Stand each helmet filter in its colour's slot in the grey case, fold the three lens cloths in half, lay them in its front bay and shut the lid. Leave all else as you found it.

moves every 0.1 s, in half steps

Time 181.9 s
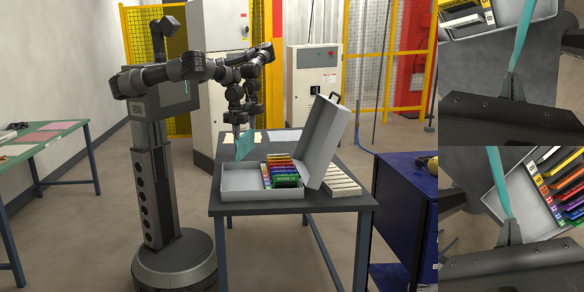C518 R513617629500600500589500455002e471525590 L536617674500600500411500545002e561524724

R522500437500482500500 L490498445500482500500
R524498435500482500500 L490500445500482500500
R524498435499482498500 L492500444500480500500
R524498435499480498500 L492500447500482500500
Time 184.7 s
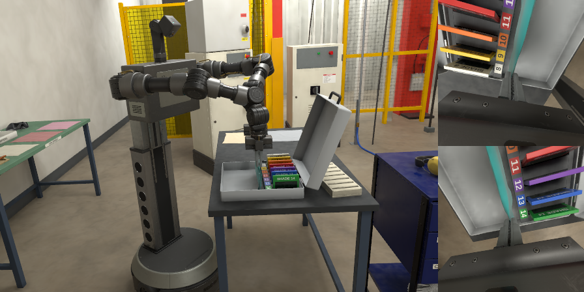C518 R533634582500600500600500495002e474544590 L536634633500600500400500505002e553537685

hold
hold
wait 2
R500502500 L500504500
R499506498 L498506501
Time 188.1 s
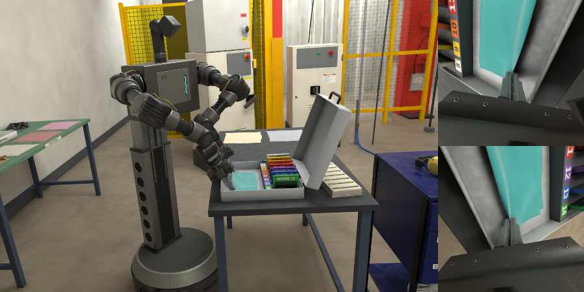C518 R505660583547588498588453496002e436561548 L507660635547588498412547504002e516558647

L497504500
L498502501
hold
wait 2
R500500500
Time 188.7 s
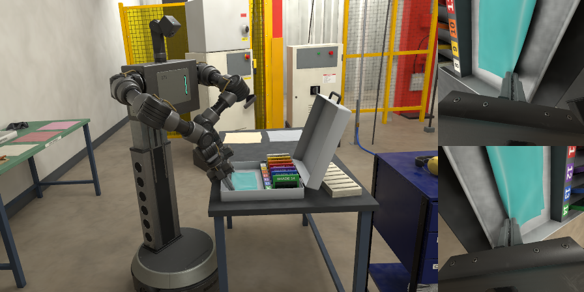C518 R504661583547588498588453496002e436562548 L506661635547588498412547504002e516559647

hold
hold
L500500500
R500500500500500500518 L500500500500500500517
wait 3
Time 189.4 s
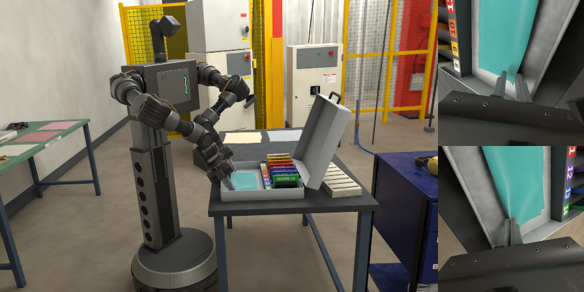C518 R504661583547588498588453496002e436562548 L506661635547588498412547504019e516559647

hold
hold
hold
hold
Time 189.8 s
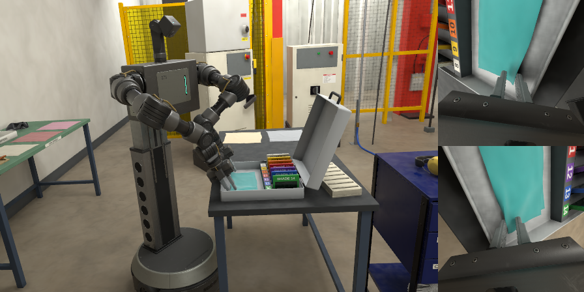C518 R504661583547588498588453496020e436562548 L506661635547588498412547504019e516559647

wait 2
R498496501 L498496501
R498492501 L497492500
R496484501501500502500 L494484500500500503500
R493478501500500503500 L494478500
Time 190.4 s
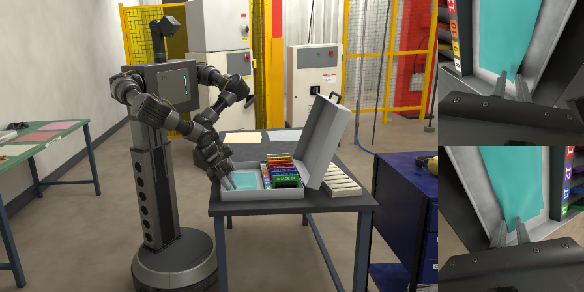C518 R504659583546589498589454496020e435561547 L506659635546589498411546504019e516558647

R494472500500500506500 L496472501500500506500
R498468501501500510500 L497468503501500510500
R504462502500500516500 L503462500502500514500e538454520
R508456501501500520500 L508458501503500519500
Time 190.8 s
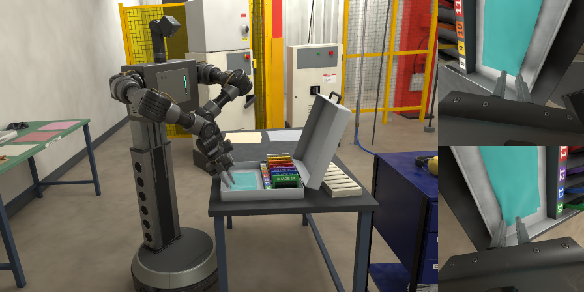C518 R503653583541591498591459496020e438554548 L505653635540591498409540504019e521551649

R511452501501502523500 L514452501501500523500
R512448505502504524505 L518448503501502526505
R510444512501510523500 L525444508502508524500
R506440519503514521509e538444533 L530442514504514520507
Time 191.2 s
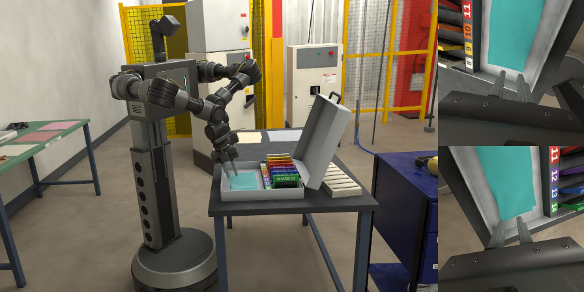C518 R505643584526597498596474493025e445544553 L509642635525597499403525507024e535541660

R501438528504518517500e532444531 L534440518503520516500
R499436533503522516505e529450531 L537436521504524515506
R496436535503524513500e526456530 L539434522504524515500
R499434535503526513507 L541436523504524515506
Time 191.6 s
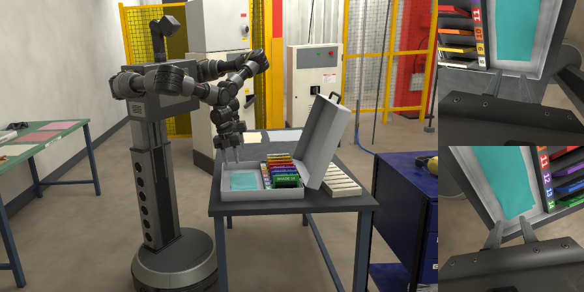C518 R505630590515599498596485478036e451534559 L516630639514599498404514522036e545530675

R499438535504524515500 L539438524503524513500
R499436535504524515505 L541436523503524513505
R497440534503524513500 L537440521503524513500e521454568
R497446531503522513500 L532446520503520513500
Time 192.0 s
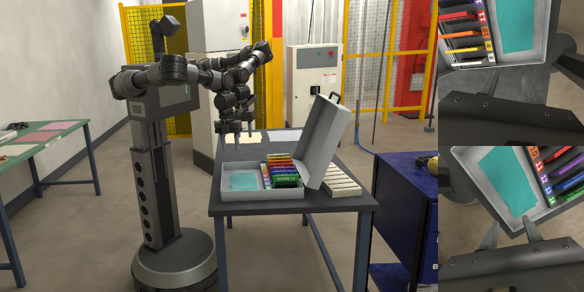C518 R505617597505600499592495461048e455526565 L524617644505600499408505539047e552521690

R497458521502516509500e511468525 L526458515502516509500
R497474515502510506500e506472519 L518472509502510506500
R500486506 L508488504
L503496500500500500503
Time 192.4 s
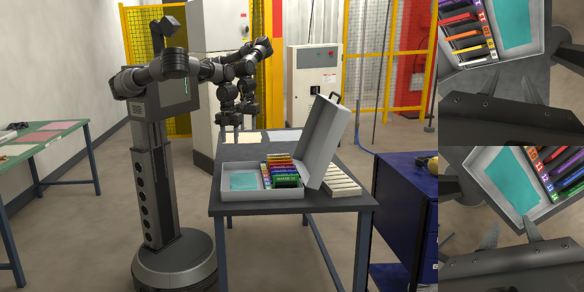C518 R504611601500600500588500453048e456520569 L528611646499600500411500546047e553517697

L500500500
L498500501500500500500
hold
hold
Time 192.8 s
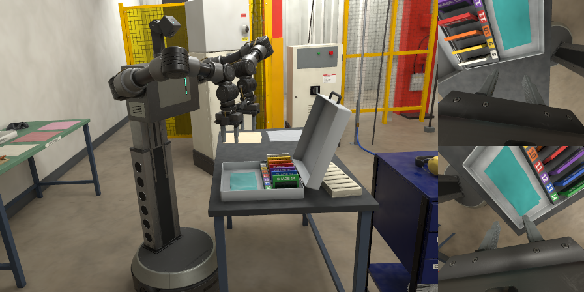C518 R504611601500600500589500454048e456520569 L528611646500600500411500546050e553517697

L500500500
hold
hold
B497500503
B488500513
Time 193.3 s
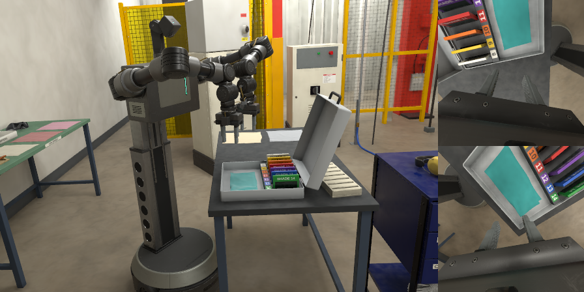C518 R504611601500600500589500454048e456520569 L528611647500600500411500546050e553517697

B476499528
B464499543
R495494512 L495494512499500498500 B453498555
B444497565
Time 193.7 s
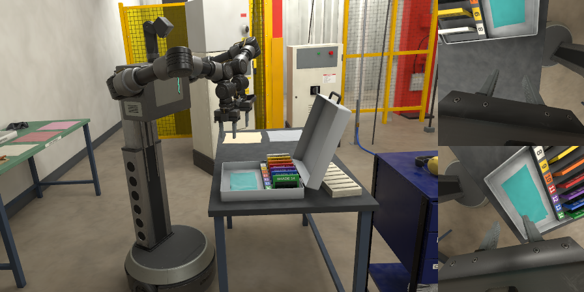C518 R502611625500600500594500467048e458520583 L519611673500600500406500533050e539517722

R495496507 B440496571
B437496572
L499500498 B437496571
B440496568
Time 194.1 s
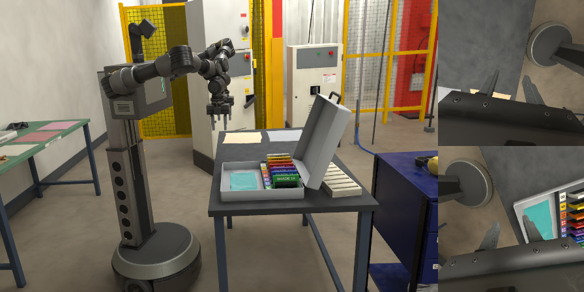C518 R491611660500600500599500488048e458520610 L497611711500600500401500512050e507517762

B447497562
B455497551
L503502495 B466498538
R506504492 B478499523
